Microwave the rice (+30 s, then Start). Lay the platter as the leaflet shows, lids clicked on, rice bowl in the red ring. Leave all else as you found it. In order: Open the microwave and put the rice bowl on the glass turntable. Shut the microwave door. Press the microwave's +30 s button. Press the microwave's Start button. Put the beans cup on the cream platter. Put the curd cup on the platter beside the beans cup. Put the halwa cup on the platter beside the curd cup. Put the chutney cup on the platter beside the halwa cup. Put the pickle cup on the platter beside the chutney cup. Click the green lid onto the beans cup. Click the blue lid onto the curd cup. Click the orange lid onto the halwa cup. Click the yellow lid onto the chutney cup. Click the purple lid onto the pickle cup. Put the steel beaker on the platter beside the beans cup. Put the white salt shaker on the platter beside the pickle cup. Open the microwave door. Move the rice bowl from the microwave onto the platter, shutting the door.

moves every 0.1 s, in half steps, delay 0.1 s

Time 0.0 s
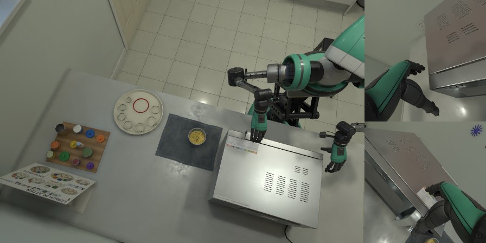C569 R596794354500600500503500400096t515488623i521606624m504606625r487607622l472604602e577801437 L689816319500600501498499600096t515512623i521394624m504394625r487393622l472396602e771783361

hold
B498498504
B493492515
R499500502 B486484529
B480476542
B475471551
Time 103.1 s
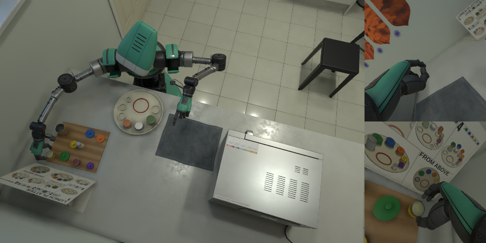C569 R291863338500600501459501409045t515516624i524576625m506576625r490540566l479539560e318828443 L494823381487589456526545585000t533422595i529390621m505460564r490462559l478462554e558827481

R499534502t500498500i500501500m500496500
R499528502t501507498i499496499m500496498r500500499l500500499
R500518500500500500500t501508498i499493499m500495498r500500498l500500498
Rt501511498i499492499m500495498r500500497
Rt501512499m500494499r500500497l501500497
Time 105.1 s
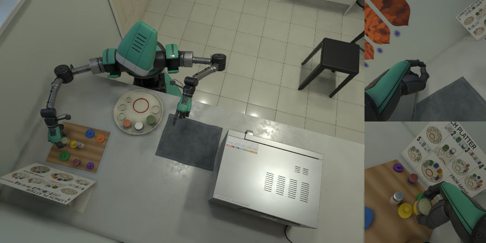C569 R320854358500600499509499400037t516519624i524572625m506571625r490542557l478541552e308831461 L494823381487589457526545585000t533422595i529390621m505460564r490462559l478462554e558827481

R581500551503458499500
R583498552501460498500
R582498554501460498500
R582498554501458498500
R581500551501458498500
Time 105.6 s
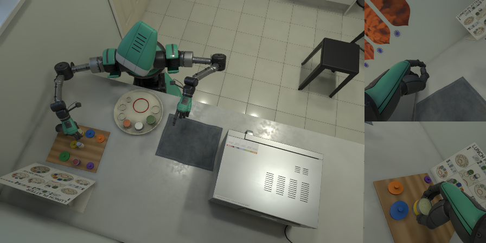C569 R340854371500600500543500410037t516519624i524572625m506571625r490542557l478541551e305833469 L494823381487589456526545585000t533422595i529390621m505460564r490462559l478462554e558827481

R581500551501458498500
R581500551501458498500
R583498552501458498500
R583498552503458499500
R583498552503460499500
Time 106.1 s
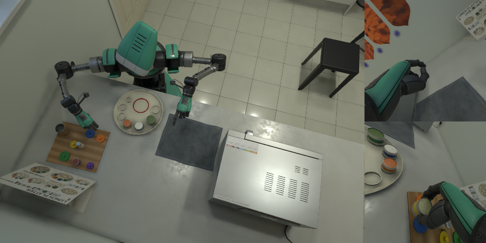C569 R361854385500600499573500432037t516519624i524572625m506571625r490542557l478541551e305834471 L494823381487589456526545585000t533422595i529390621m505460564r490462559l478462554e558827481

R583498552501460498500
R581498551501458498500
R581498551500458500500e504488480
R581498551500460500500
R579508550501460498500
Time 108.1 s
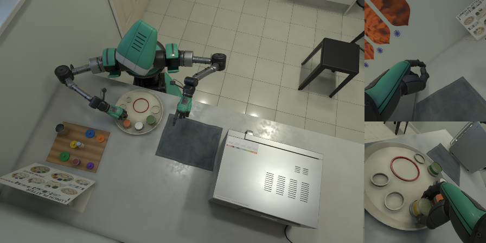C569 R396871407500600500599500486037t516519624i524572625m506571625r490542557l478541551e307833462 L494823381487589457526545585000t533422595i529390621m505460564r490462559l478462554e558826481

Rt501525493r500501499
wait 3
Rt500519496i498489498m500492498
Rt500507499i499496499m500497499
Rt500499500i500501500m500501500
R500502500t500499500i500501500m500501500
Rt500498500i500502500m500502500
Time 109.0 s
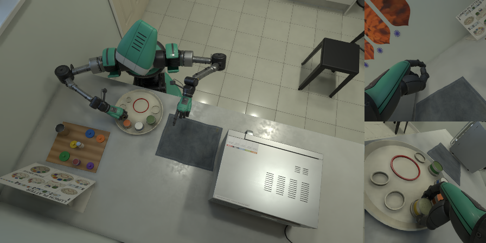C569 R396872407500600500599500486040t515517624i524573625m506572625r490543556l478541551e307833462 L494823381487589456526545585000t533422595i529390621m505460564r490462559l478462554e558826481

R499494502t500498500i500502500m500502500
R497472501t500495500i500506500m500507500r500499501l500499501
R495446496500502500500t500491500i500511500m500512500r500500503l501499504
R485428479500508500500t500491500i500511500m500512500r500499504l500499503
R469426460500518500500t500494500r500497505l501499506
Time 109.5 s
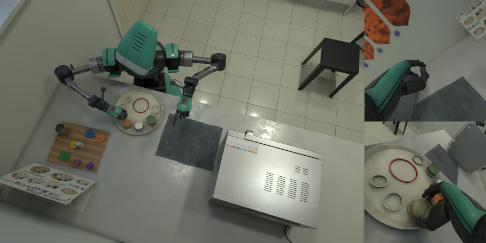C569 R395865407500600500599500485056t515511624i524582625m506581625r490543558l478540553e308832462 L494823381487589456526545585000t533422595i529390621m505460564r490462559l478462554e558826481

R451448440500528500500r500498506
R439474426500534500500l501499504
R432492417500536500500r500501503l500500502
R432498415500536500500r500500502
R432502417500536500500e502492490
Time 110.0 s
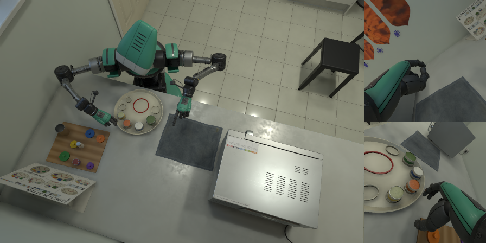C569 R381856389501600500591499459065t515506624i524587625m506586625r490541565l479539559e308831460 L494823381487589456526545585000t533422595i529390621m505460564r490462559l478462554e558826481

R432502417499538502500
R432500417499538502500
R432502417499538502500
R432502417499538502500
R432500417499538502500
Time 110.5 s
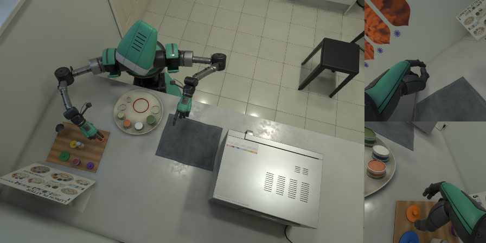C569 R365856367501600501573500432065t515506624i524587625m506586625r490540566l478539559e310829456 L494823381487589456526545585000t533422595i529390621m505460564r490462559l478462554e558826481

R432500417497538501500
R432502417497538501500
R432502417499538502500e526486461
R433500418499538502500e532480457
R433498418497536503500e538484448
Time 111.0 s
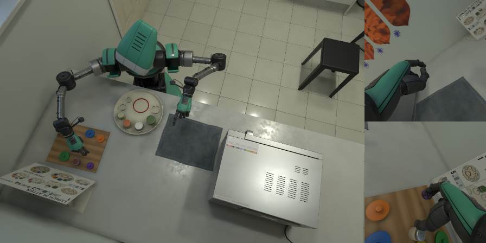C569 R348856345501600501546501411065t515506624i524587625m506586625r490540566l478539559e316827447 L494823381487589456526545585000t533422595i529390621m505460564r490462559l478462554e558826481

R436500421497536503500
R447504434499530502500
R462500450499522502500
R478498474497512501500
hold
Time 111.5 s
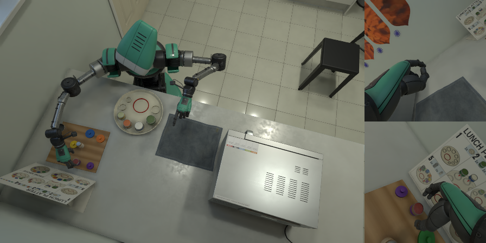C569 R335856328501600501523501403065t515506624i524587625m506586625r490540566l478539559e326825434 L494823381487589457526545585000t533422595i529390621m505460564r490462559l478462554e558826481

hold
R500500500499500502500
R500502500t500504500i500497500m500497500
R501514498t500510500i500491500m500492500
R501530496499500502500t500513500i500487500m500488500
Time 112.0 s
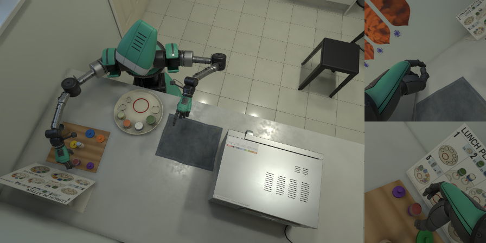C569 R335857328501600500522500402062t515508624i524585625m506585625r490540566l478539559e327825434 L494823381487589456526545585000t533422595i529390621m505460564r490462559l478462554e558826481

R500544496t500512500i500488500m500488500
R500548496499502502500t500510500i499488500m500488500
R499546497t500509500i499495500m500493500
R500536500t500507500i500495500m500495500
R499528502t500502499i500498499m500499499
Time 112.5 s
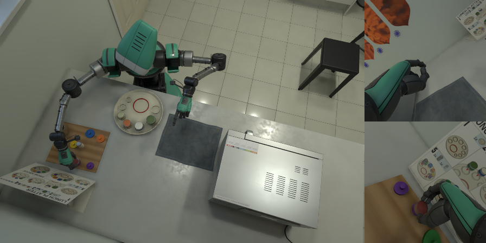C569 R335867327500600499521500402034t515521625i524571626m506570625r490540566l478539559e326828434 L494823381487589456526545585000t533422595i529390621m505460564r490462559l478462554e558826481

R500524500t501507499i499494499m500496499r500500499l501500499
R500514500502500501500t501510498i499492499m500494498r500500497l501500498
Rt502512498m500494499
Rt502513498i499493499m500494499r500500497l500500497
Rt502514497i499492498m500493498r500500497
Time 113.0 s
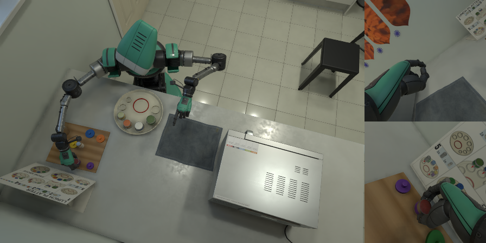C569 R335870327499600500521500402033t515521624i524569626m506569625r491540562l479539556e326830434 L494823381487589456526545585000t533422595i529390621m505460564r490462559l478462554e558826481

Rt502516497
R499498502i499491498m500492498r499501498l500501498
R500474504500498500500t502518496
R505446509500496500500e500472506
R521434530500486500500t502520495i498490497m500491497r500501498l500501499e486472520
R536444555500474500500
R545470571500466500500t502522494i498488497m500490496l500500498
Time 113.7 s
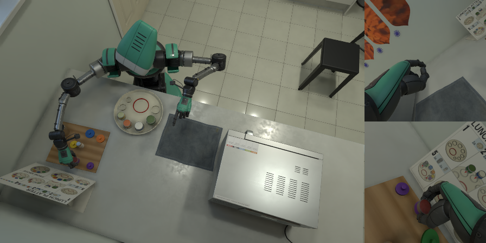C569 R336862329499600500525500403032t515522624i524569626m506569626r490541560l478541554e324826436 L494823381487589456526545585000t533422595i529390621m505460564r490462559l478462554e558826481

R549488577501462498500
R550498580503460499500t502524493i498487497m500489496r500501499
R552498581503460499500
R553498579501460498500t502526492i498486496m500488495r500501498l500501499
R553498579501462498500
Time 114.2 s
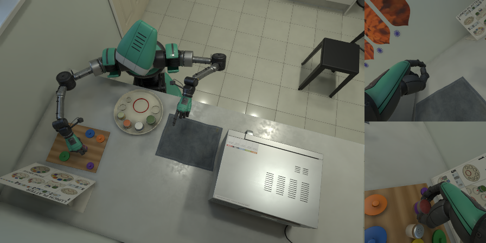C569 R348858349499600499555500416032t516522624i524569626m506569625r490542558l478541552e314828448 L494823381487589457526545585000t533422595i529390621m505460564r490462559l478462554e558826481

R552500581503462499500
R552498581503460499500
R553498579501460498500
R553498579501460498500
R552500581503460499500
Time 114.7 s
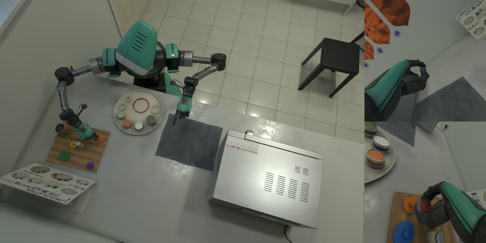C569 R361858369499600499580500440032t515522624i524569626m506569625r490543556l478542551e309831458 L494823381487589457526545585000t533422595i529390621m505460564r490462559l478462554e558826481

R552500581502460501500
R552500581502462501500
R552498581501462498500
R553498579501460498500
R551498578503460499500
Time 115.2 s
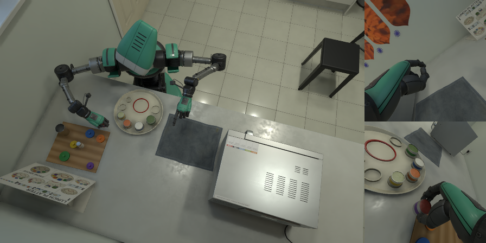C569 R373858390499600498595500470032t515522624i524569626m506569625r490543556l478542551e307832464 L494823381487589457526545585000t533422595i529390621m505460564r490462559l478462554e558826481

R553498579503460499500e497496507
R552498581501462498500e496494505
R552498581500462500500e499494502
R552502581502460501500e500498494
R552504576503460499500e502498490
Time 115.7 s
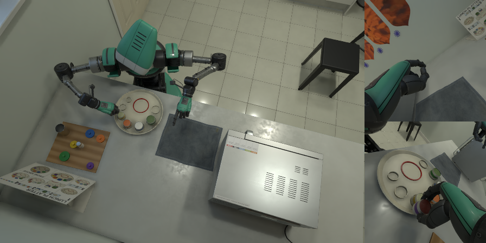C569 R386858411500600498600501504032t515522624i524569626m506569625r490543556l478542551e306832466 L494823381487589457526545585000t533422595i529390621m505460564r490462559l478462554e558826481

R549512573501464498500e502498490
R533528552501476498500e501500496
R515540527500488500500
R503530508
R501512503
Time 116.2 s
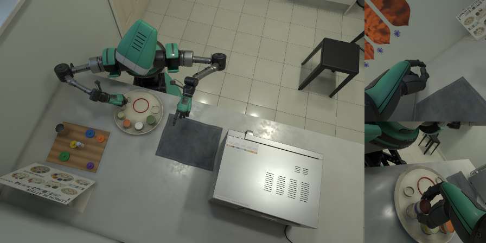C569 R395864426500600498596501529032t515522624i524569626m506569625r490543556l478542551e307832465 L494823381487589456526546585000t533422595i529390621m505460564r490462559l478462554e558826481

hold
hold
R499510497
R497522497
R497524497
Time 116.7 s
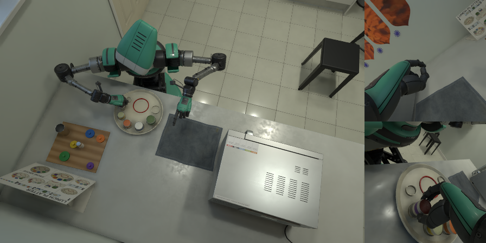C569 R395867426500600499596500529032t515522624i524569626m506569625r490543556l478542551e306832465 L494823381487589456526545585000t533422595i529390621m505460564r490462559l478462554e558826481

R498518499
R499516502
R499514502
R500508500
R500502500
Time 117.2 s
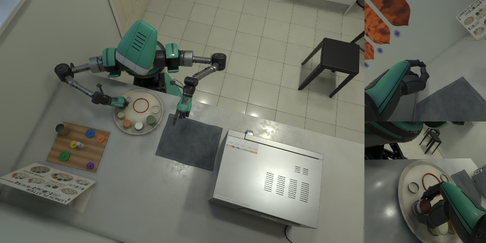C569 R395871426500600499596500529032t515522624i524569625m506568625r490543556l478542551e306833466 L494823381487589456526545585000t533422595i529390621m505460564r490462559l478462554e558826481

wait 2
Rt501514497i499493498m500494498
R500498500t500501500i500500501m500499500
Rt500499500i500501500m500501500
Rt500499500i500502500m500502500
Rt500499500m500502500
R500492500t500498500i500503500m500503500
R500470500t500492500i500509500m500508500r500499502l501498502
R495446496500502500500t500493500m500508500r500497504l501498503
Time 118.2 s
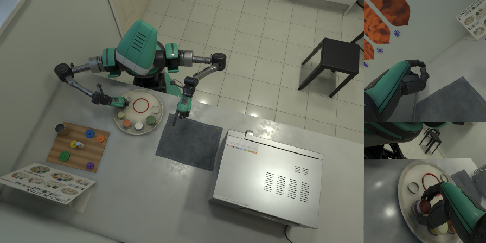C569 R395871426500600499596500529038t515519624i524572626m506572625r490543556l478542551e306833466 L494823381487589456526545585000t533422595i529390621m505460564r490462559l478462554e558826481

R476436478502512501500t500496500i499506500r500498506l501498506
R457442457502524501500r500499504
R441466442501532498500t500501500
R433488435500536500500r500500502l500500502
R431500434500538500500r500500502l500500502
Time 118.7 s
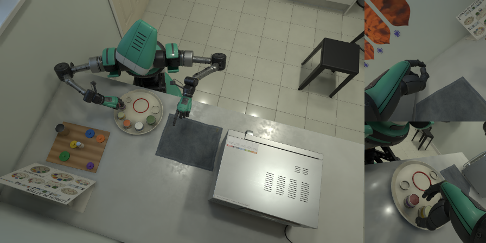C569 R388858418500600499599500515052t515513624i524580626m506579625r490540562l479539557e306832467 L494823381487589456526545585000t533422595i529390621m505460564r490462559l478462554e558826481

R432500432500538500500r500500502
R432500432500538500500r500500502
R432500432499538502500r500500502
R431500434499538502500
R431500434499538502500
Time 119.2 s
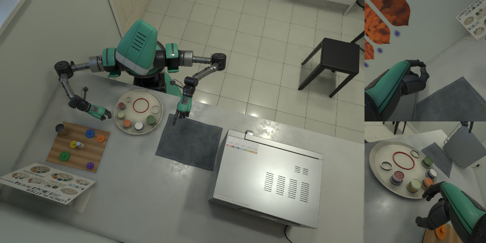C569 R371858400501600500598499481051t515514624i523580626m506579625r490540565l478539559e305833471 L494823381487589456526545585000t533422595i529390621m505460564r490462559l478462554e558826481

R432500432499538502500
R432500432499538502500
R432500432500538500500
R434500433500538500500
R434500433499538502500
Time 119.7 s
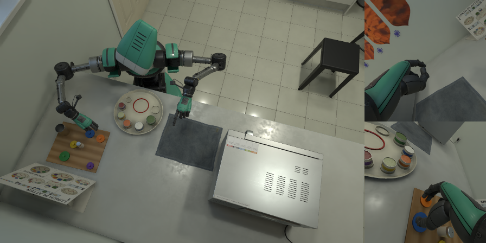C569 R353858382501600500586500450051t515514624i523580626m506579625r490540566l478539559e305833468 L494823381487589456526545585000t533422595i529390621m505460564r490462559l478462554e558826481

R434498433499538502500e505492476
R434498433497538501500e506488474
R434498433497538501500
R432500432499538502500
R432500432499538502500
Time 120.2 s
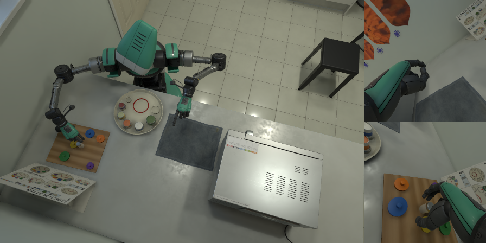C569 R336858364501600500564500423051t515514624i523580626m506579625r490540566l478539559e308831461 L494823381487589457526545585000t533422595i529390621m505460564r490462559l478462554e558826481

R434500433499538502500
R434500433499540502500
R435498431497538501500
R438498435497536501500
R448498445499530502500e534484453
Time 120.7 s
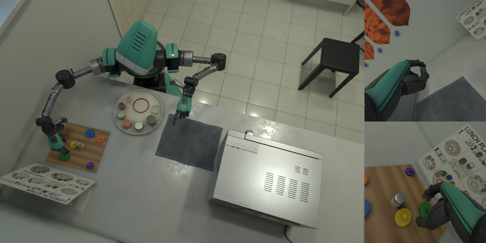C569 R319858347501600501535500406051t515514624i523580626m506579625r490540566l478539559e313829450 L494823381487589456526545585000t533422595i529390621m505460564r490462559l478462554e558826481

R462498459499524504500
R478498479
R494498493499504502500
hold
hold
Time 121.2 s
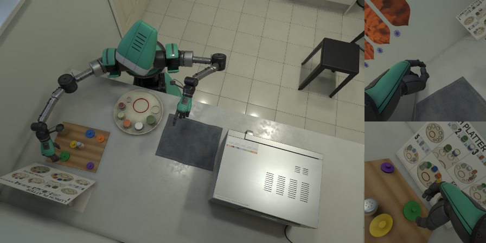C569 R311858338501600501518500402051t515514624i523580626m506579625r490540566l478539559e319827442 L494823381487589456526545585000t533422595i529390621m505460564r490462559l478462554e558826481

hold
hold
R501514498t500506500i500494500m500494500
R501532496497500501500t500511500i500489500m500489500
R501548496t500512500i500488500m500488500
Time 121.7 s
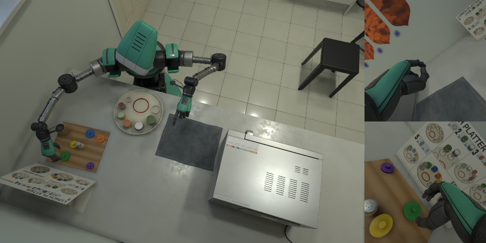C569 R311859338500600500518500402049t515514624i523579626m506579625r490540566l478539559e319827442 L494823381487589456526545585000t533422595i529390621m505460564r490462559l478462554e558826481

R501550498t500510500i500494500m500495500
R502546501t500503500i500495500m500495500
R502538501500502500500t500503500
R500526500t500505499i500495499m500496499r500500499
R500516500t500502500i500499500m500499500r500499500
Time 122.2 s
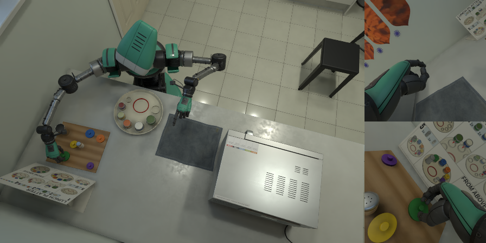C569 R312871337500600500518500402025t515527625i523567626m506566626r490540566l478539559e317832443 L494823381487589457526545585000t533422595i529390621m505460564r490462559l478462554e558826481

R499506502r500499500
Ri500501500r500500501
Rt500499500
hold
Rt500502500i500497500m500497500
Rt500504500i500495500m500495500
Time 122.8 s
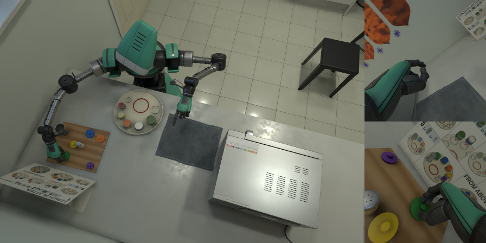C569 R311872337500600499517499402021t515529624i523565625m506565625r490540566l478539559e317832444 L494823381487589456526545585000t533422595i529390621m505460564r490462559l478462554e558826481

R500504500m500495500
Rt500504500i500495500m500494500
Rt500505500i500496500
Rt500505500
Rt500504499m500498499
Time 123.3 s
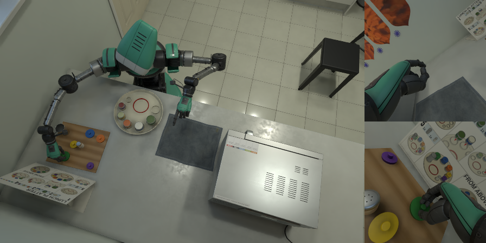C569 R311872337500600500517500402013t515531625i524559626m506559626r490540566l478539559e317832444 L494823381487589456526546585000t533422595i529390621m505460564r490462559l478462554e558826481

Rt501511496i499496498m500495497r500500498l501500499
Rt501517494i499493497m499492496r500500497l501500497
Rt502517494i499492497m499491496
R500500500t501517494r500500497
R503474499i498492497r500500497l500500498
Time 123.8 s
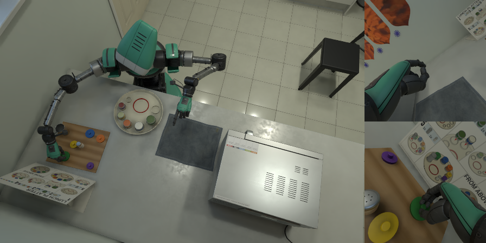C569 R311873337500600500517500402007t515535624i524557625m506557625r490540564l479539557e317832444 L494823381487589456526545585000t533422595i529390621m505460564r490462559l478462554e558826481

R506442500500498500500m500492496l500500498
R526416510500496500500r500500497l500501498e500468504
R548414521500494500500
R573436533500490500500r500500497l500501498
R592468540500488500500
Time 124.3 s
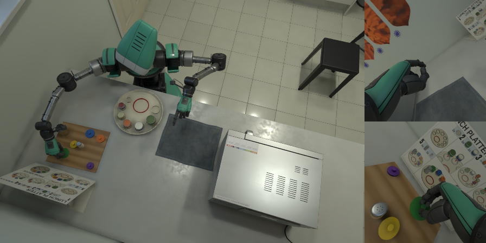C569 R318856340500600499521499402007t515535624i524557625m506557625r490540560l479540554e317827445 L494823381487589456526546585000t533422595i529390621m505460564r490462559l478462554e558826481

R601488544501488498500
R605494544501486498500r500501498l500501498
R605498546501486498500
R605500546501486498500e489496517
R605500546501486498500r499501499
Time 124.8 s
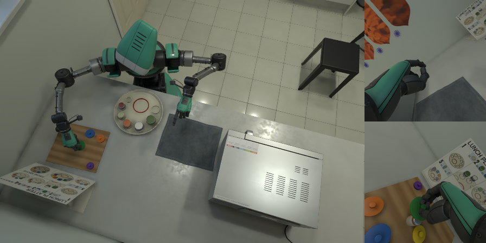C569 R344854352499600499531499405007t515535624i524557625m506557625r491541557l478541551e312828453 L494823381487589457526545585000t533422595i529390621m505460564r490462559l478462554e558826481

R606500546501486498500
R606498546501486498500
R605498546503486499500r500502499
R605500546503486499500
R605500546501486498500e512488481
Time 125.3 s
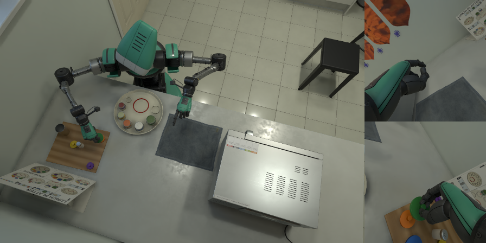C569 R370854364499600499543500410007t515535624i524557625m506557625r490542556l478541551e311828454 L494823381487589456526545585000t533422595i529390621m505460564r490462559l478462554e558826481

R605498546501486498500e513484479
R605496546501486498500e517482474
R605500546500486500500
R605498546500486500500
R605498546501488498500
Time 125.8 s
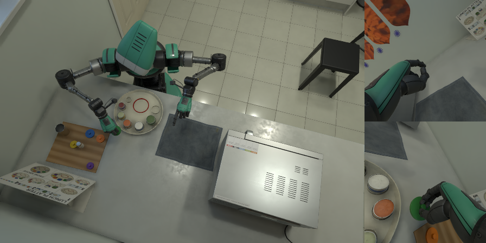C569 R397854377499600499553499415007t515535624i524557625m506557625r490543556l478541551e315824448 L494823381487589457526545585000t533422595i529390621m505460564r490462559l478462554e558827481

R605498546501488498500
R605500546501486498500e541474456
R605500546500486500500
R604498547500486500500
R604498547501486498500
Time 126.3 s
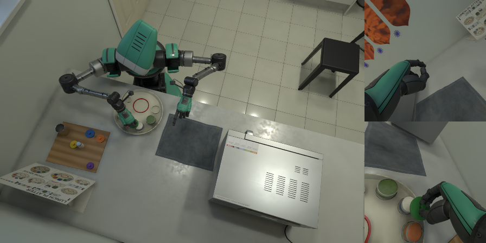C569 R423854389499600499563500422007t515535624i524557625m506557625r490543556l478541551e326819437 L494823381487589456526545585000t533422595i529390621m505460564r490462559l478462554e558826481

R603500545501486498500e565478455
R597504543500488500500e569474461
R569518532498492499500
R538532517
R512526507501498498500
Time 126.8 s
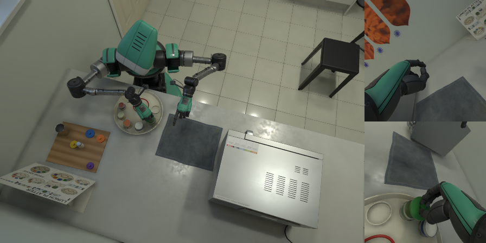C569 R445857399499600499570500429007t515535624i524557625m506557625r490543556l478541551e342813426 L494823381487589457526545585000t533422595i529390621m505460564r490462559l478462554e558826481

hold
hold
hold
R500508500499500497500
R498518499500500496500
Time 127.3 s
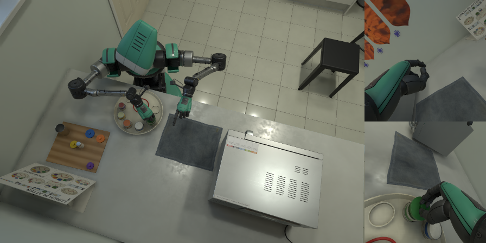C569 R446859400500600500570500429007t515535624i524557625m506557625r490543556l478541551e343815425 L494823381487589456526545585000t533422595i529390621m505460564r490462559l478462554e558826481

R496522500
R496520500500500496500
R498518499
R500518500
R502518501
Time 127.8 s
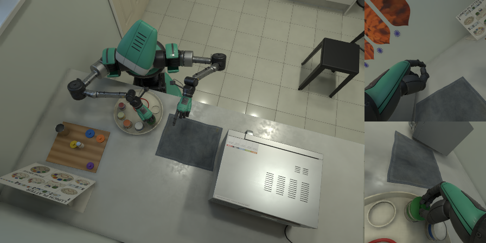C569 R446864400504600499570497429007t515535624i523557625m506557625r490543556l478541551e341818425 L494823381487589456526545585000t533422595i529390621m505460564r490462559l478462554e558826481

R501518503
R499520502
R499524502
R500524500e503500499
R500522500e503500499
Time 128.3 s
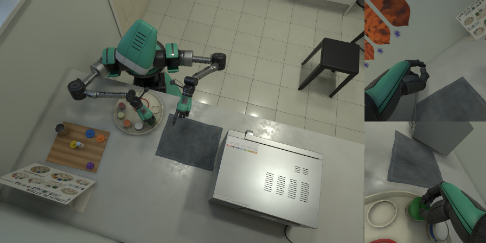C569 R446865400504600499570496429007t515536623i524558625m506557625r490543556l478541551e340819425 L494823381487589456526546585000t533422595i529390621m505460564r490462559l478462554e558826481

R500514500
R500506500
R500504500
hold
hold
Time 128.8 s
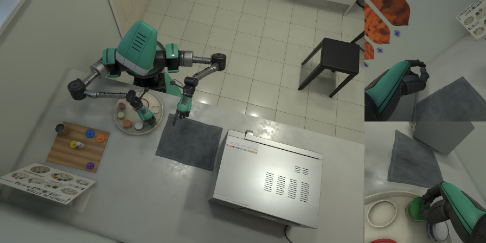C569 R446865400504600500570497429007t515536623i524557625m506557625r490543556l478541551e341818425 L494823381487589456526545585000t533422595i529390621m505460564r490462559l478462554e558827481

hold
Rt501512496i499494498m500493497
R500502500t500504499i500498499m500498499
Rt500499500i500501500m500501500
Rt500498500i500501500
Rt500498500i500502500m500502500
R497496501t500497500i500502500m500503500
R494472500t500493500i500507500m500508500r500499501l500499501
R484448498500498500500t500486501i500512500m500514500r500499502l501498503
